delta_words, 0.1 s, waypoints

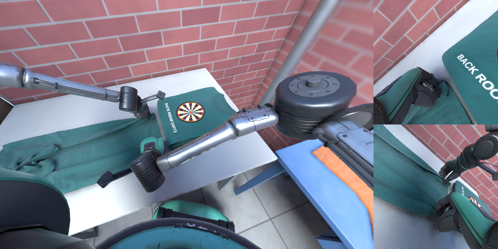R -142 455 196, -3 99 10, -30 -11 95, 0, tips 16 45 121, 20 61 126, 4 58 125, -13 53 122, -28 53 109. L -202 456 389, 2 100 -5, 32 -5 -95, 1, tips 18 -44 121, 24 -62 126, 3 -59 126, -13 -55 122, -27 -55 109. Base. Head 10 45. Camera 1272, -2 80 60, 100 2 0

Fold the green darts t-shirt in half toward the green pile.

R left 1 up 7 tipaway 0t505533479i500472488m501488494r500499499l500501500 L left 2 up 7 tipaway 0 close 1t503466479i495527488m502514493r500502499l499499500 B500500500 E501500
